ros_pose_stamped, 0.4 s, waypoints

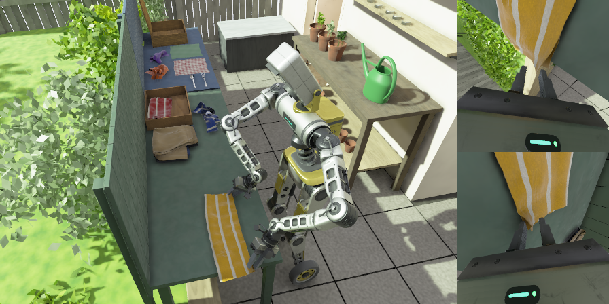R 384 -20 838, 55 -35 -76, 78 -10 61, 26. L 444 389 839, 62 21 -76, -78 10 -61, 26. Base. Camera 747 1034 2112, -24 -71 -66, -94 34 -3
right_pose: {position: {x: 0.3845, y: -0.0197, z: 0.8379}, orientation: {x: 0.733, y: 0.585, z: 0.110, w: 0.330}}
right_gripper: {position: 0.0263}
left_pose: {position: {x: 0.4436, y: 0.3891, z: 0.8389}, orientation: {x: -0.652, y: 0.673, z: -0.151, w: 0.314}}
left_gripper: {position: 0.0263}
base: {forward: 0.0000, left: 0.0000, turn_left: 0.000}

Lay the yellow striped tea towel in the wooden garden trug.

right_pose: {position: {x: 0.3554, y: -0.0173, z: 0.8591}, orientation: {x: 0.739, y: 0.613, z: 0.088, w: 0.267}}
left_pose: {position: {x: 0.4153, y: 0.3938, z: 0.8602}, orientation: {x: -0.654, y: 0.702, z: -0.120, w: 0.257}}
